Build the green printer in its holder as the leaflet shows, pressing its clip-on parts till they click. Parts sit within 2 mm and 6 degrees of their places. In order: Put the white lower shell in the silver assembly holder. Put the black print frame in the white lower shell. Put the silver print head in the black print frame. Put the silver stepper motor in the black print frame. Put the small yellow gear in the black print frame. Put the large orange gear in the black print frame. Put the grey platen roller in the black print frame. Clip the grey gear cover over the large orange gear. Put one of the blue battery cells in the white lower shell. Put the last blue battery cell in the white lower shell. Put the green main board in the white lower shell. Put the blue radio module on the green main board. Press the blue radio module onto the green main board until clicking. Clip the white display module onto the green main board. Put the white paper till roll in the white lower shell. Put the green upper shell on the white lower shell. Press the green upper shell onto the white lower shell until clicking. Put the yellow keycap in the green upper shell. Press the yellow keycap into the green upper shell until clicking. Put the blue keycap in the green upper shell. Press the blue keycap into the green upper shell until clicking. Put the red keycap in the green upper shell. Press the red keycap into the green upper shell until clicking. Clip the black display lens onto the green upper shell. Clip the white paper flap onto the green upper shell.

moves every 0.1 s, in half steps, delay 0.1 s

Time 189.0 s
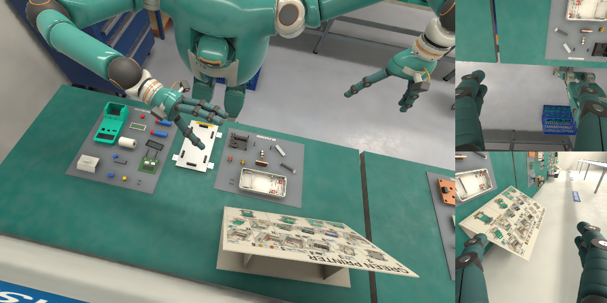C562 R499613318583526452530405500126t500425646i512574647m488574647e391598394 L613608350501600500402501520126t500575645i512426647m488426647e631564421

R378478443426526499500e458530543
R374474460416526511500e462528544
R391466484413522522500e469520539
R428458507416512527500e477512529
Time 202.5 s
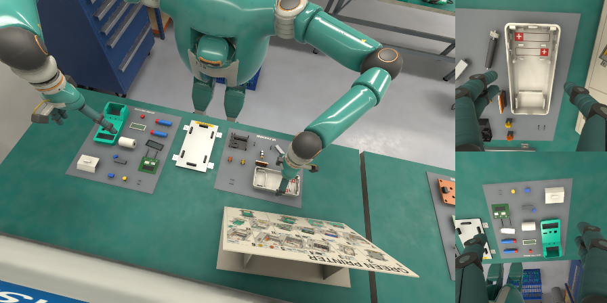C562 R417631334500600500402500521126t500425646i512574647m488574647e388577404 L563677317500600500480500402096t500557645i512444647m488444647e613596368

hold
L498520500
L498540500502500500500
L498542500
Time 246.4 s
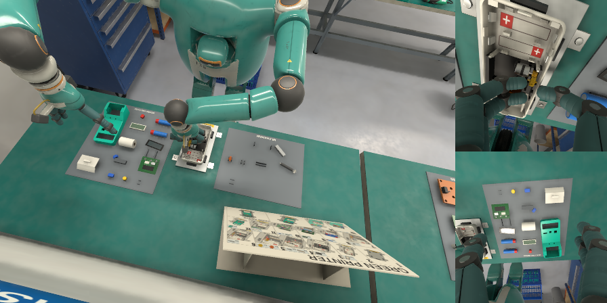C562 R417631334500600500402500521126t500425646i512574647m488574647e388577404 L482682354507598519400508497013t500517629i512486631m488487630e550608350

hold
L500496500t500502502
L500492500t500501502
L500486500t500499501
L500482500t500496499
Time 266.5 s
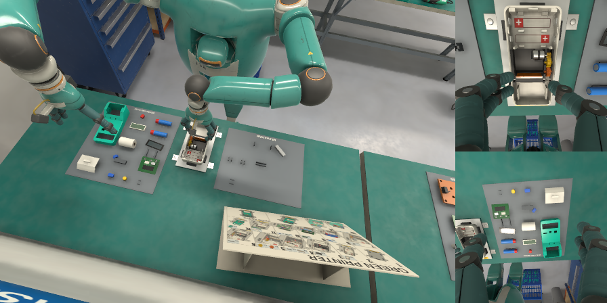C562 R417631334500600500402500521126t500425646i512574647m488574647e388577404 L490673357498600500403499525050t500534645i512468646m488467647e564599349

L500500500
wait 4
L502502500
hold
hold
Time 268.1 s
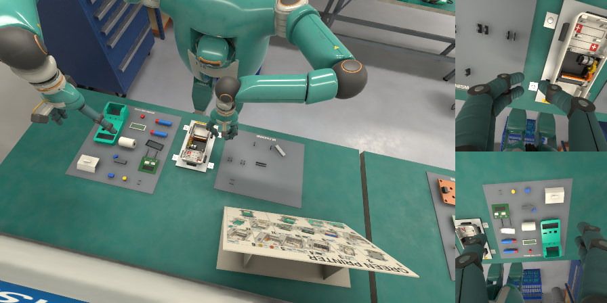C562 R417631334500600500402500521126t500425646i512574647m488574647e388577404 L514671355499600500400499500020t500519645i512482646m488482646e584596353

L621504492502464498500t500495499i500504499m500505499
L618512490502464498500t500499500i500500501m500501500
L616516491500464498500t500497499i500502499m500503499
L613520491500466498500t500500501i500502501m500501501
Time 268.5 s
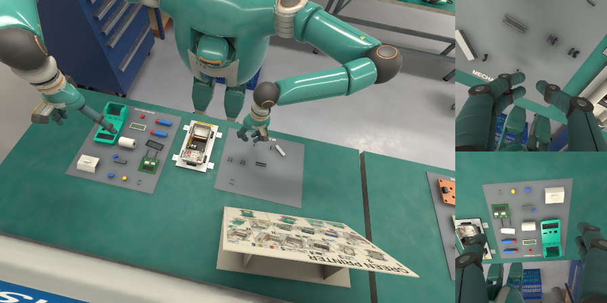C562 R417632334500600500402500521126t500425646i512574647m488574647e388577404 L541673353499600500404499472015t500516645i512483646m488485646e609593365

L606522491500468498500t500498500i500502500m500501500
L592520491500472498500t500495499i500504499m500504499
L576518493500478498500t500501500i500501500m500499500
L556514495500482500500m500499500
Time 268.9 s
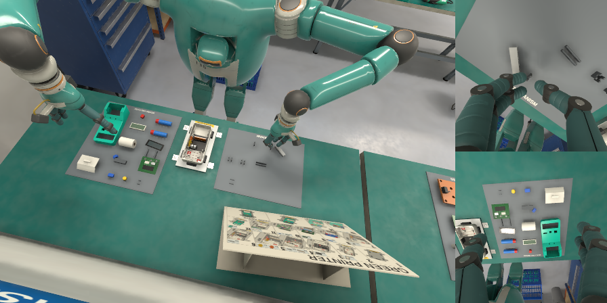C562 R417631334500600500402500521126t500425646i512574647m488574647e388577404 L563677351500600500413500451009t500513645i512486646m488487646e625592381

L540510496500488500500t500503501
L522506498500494500500
hold
hold
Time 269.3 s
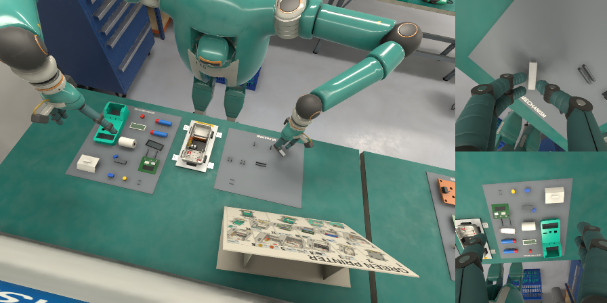C562 R417631334500600500402500521126t500425646i512574647m488574647e388577404 L571679350500600500417500444013t500516645i512486647m488486646e629591387

hold
hold
L500512500500500498500e496500491
L500524500e491504486
L500524498
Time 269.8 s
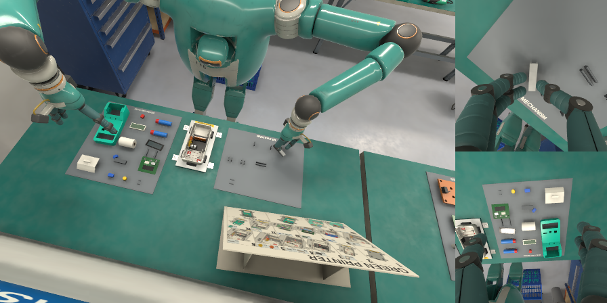C562 R417631334500600500402500521126t500425646i512574647m488574647e388577404 L571681350501600500417500444013t500516646i512486647m488486646e628591386

L500518498t500496500i500504500m500504500
L500508500t500495500i500505500
Lt500495500i500505500m500504500
Lt500495500i500505500m500505500
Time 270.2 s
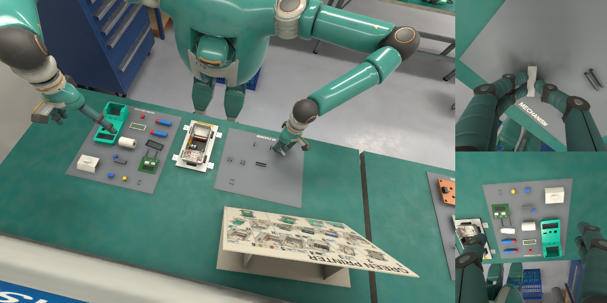C562 R417631334500600500402500521126t500425646i512574647m488574647e388577404 L571684350501600500417500444007t500512646i512489647m488488646e627592384

Lt500500499i500501500
Lt500498499i500502499m500501500
Lt500495498i500504498m500502499
Lt500493498i500505498m500503498
hold
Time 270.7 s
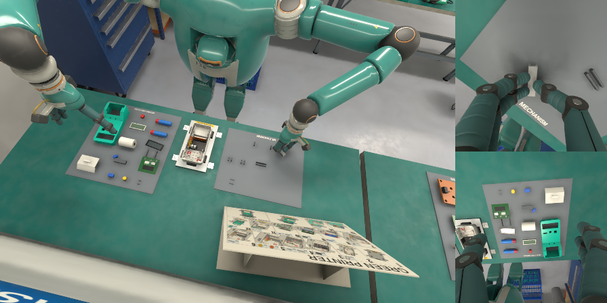C562 R417631334500600500402500521126t500425646i512574647m488574647e388577404 L571684350501600500417500444002t500510645i512491646m488491647e628592384

L500500500m500503499
L500496500t500496498i500503499
L500492500t500495498i500504499m500503499
L500488500
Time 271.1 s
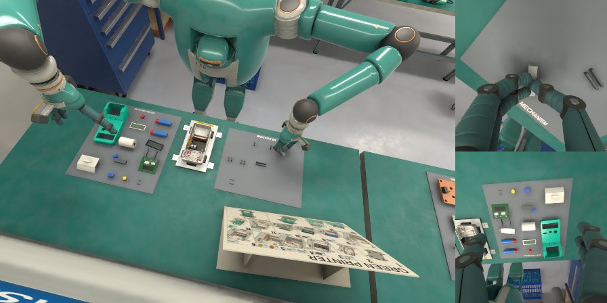C562 R417632334500600500402500521126t500425646i512574647m488574647e388577404 L571684350501600500417501444000t500507644i512493646m488493646e628592385

L500486500
L500482500
L500480500
L500480500
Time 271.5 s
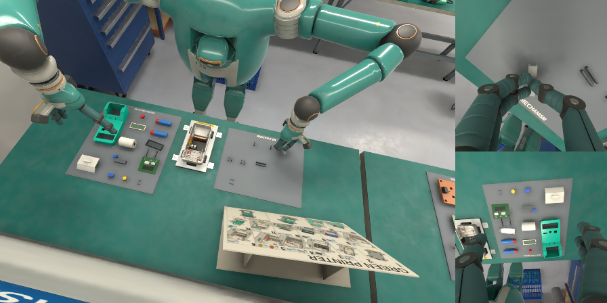C562 R417631334500600500402500521126t500425646i512574647m488574647e388577404 L571681350501600500417500444000t500507644i512493646m488493646e628590386

L500488500
L500496500
hold
hold
L480494502500506500500
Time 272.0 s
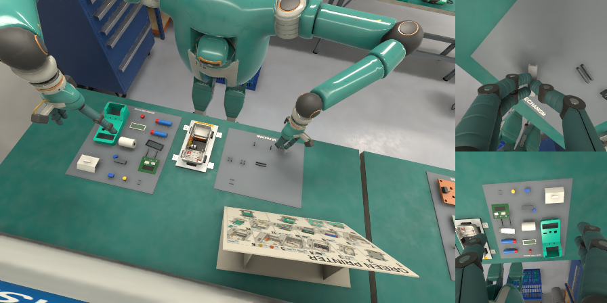C562 R417631334500600500402500521126t500425646i512574647m488574647e388577404 L571678350501600500417500444000t500507644i512493646m488493646e628589387

L458488502500512500500
L435486503500516500500
L419484504500520500500
L401482506500526500500e443508432
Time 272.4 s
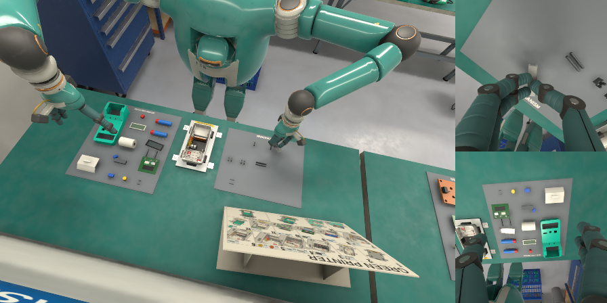C562 R417631334500600500402500521126t500425646i512574647m488574647e388577404 L562676351501600499413500451000t500507644i512493646m488493646e625591381

L391482508500528500500e423508424
L387486507500530500500e415510425
L385488507500530500500e406512429
L385492507500528500500e399512437
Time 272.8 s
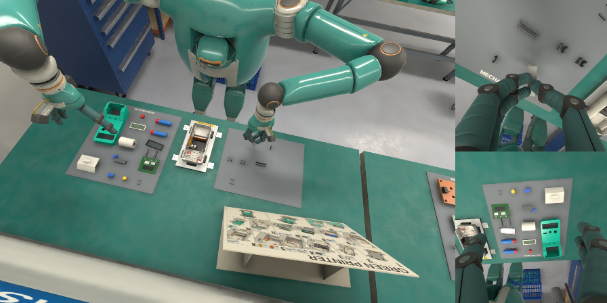C562 R417631334500600500402500521126t500425646i512574647m488574647e388577404 L539672352501600499404501471000t500507644i512493646m488493646e609593365

L385498507500528502500e395512446
L387500507500530502500
L387504507500530500500
L389504506500528500500
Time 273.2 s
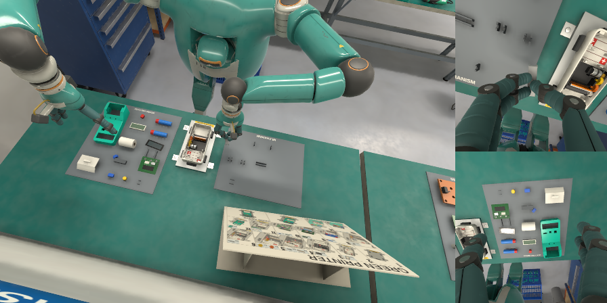C562 R417632334500600500402500521126t500425646i512574647m488574647e388577404 L513671354501600500400501493000t500507644i512493646m488493646e586596353

L395506507500526502500
L409504506498522502500
L427506505498518502500
L451510502498514502500
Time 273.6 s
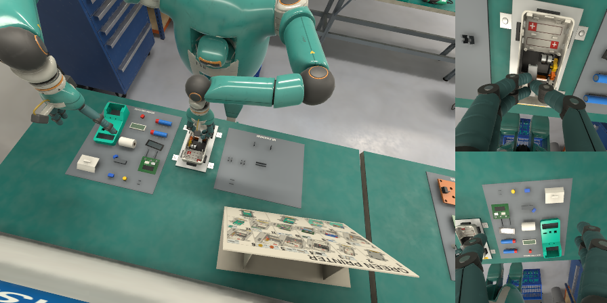C562 R417631334500600500402500521126t500425646i512574647m488574647e388577404 L490672355501600500401501512000t500507644i512493646m488493646e563599349

L472514502500508500500
L488510500
hold
hold
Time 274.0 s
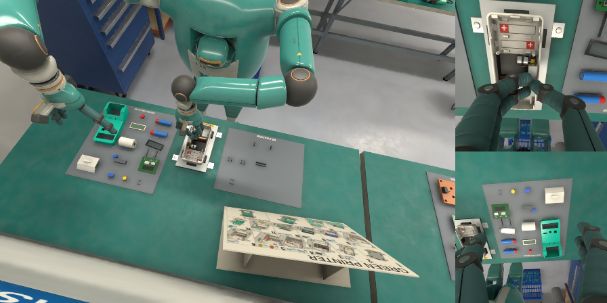C562 R417631334500600500402500521126t500425646i512574647m488574647e388577404 L483674356501600500402501519000t500507644i512493646m488493646e555601349

hold
L500502500e498494500
L500504500498500500500
L500504500
